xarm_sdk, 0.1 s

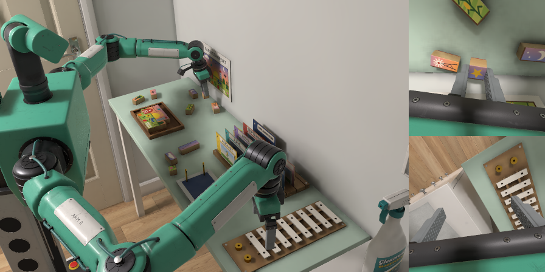R 601 -399 220, 0 0 -100, 0 100 0, 110. L 602 591 72, 15 2 -99, -17 99 0, 26. Base. Camera 393 -1112 1004, 9 82 -57, 99 -15 -6
right.set_servo_cartesian([601.1, -399.2, 220.3, -180.0, -0.1, -180.0])
right.set_gripper_position(850)
left.set_servo_cartesian([602.0, 590.8, 72.1, -179.9, 8.4, -170.4])
left.set_gripper_position(204)
base.move(0.0, 0.0, 0.0)

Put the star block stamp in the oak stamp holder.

right.set_servo_cartesian([600.8, -398.9, 220.6, -180.0, -0.1, -180.0])
left.set_servo_cartesian([561.6, 585.7, 86.0, -179.9, 8.4, -168.4])
left.set_gripper_position(127)
base.move(0.0, 0.1, 0.0)
